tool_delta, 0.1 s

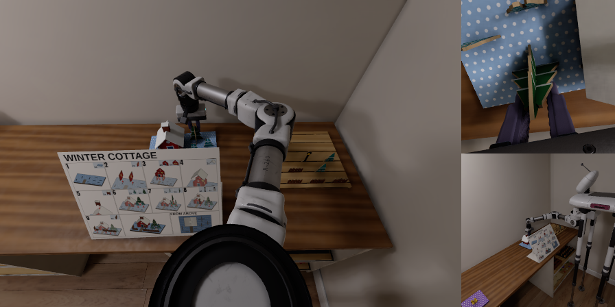R -153 605 591, 0 100 1, -99 0 -11, 18. Base. Head 0 53. Camera 664, 0 80 61, 100 0 0

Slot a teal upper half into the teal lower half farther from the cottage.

R500500472 B500500500
